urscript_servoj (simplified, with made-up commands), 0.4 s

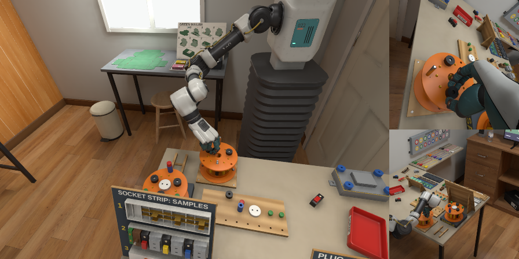R joints 8 54 100 82 -78 -47, 426 -394 111, -1 0 -100, 57 82 -1, 19, tips 15 32 123, 24 65 125, 7 66 125, -9 39 59, -21 39 54. Torso joints 387. Base. Camera 978 -399 685, -76 -6 -65, -5 100 -4
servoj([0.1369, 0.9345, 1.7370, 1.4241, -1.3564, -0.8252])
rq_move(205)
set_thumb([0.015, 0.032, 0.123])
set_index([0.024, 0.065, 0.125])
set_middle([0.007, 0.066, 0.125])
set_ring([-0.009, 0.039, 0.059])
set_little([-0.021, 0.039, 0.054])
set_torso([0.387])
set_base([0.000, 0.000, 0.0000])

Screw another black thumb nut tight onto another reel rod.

servoj([-0.1304, 0.9929, 1.9946, 0.9359, -1.0232, 0.0732])
rq_move(244)
set_thumb([0.016, 0.044, 0.120])
set_index([0.022, 0.056, 0.122])
set_middle([0.006, 0.057, 0.122])
set_ring([-0.010, 0.040, 0.058])
set_little([-0.021, 0.040, 0.052])
set_base([0.000, 0.000, -0.0003])
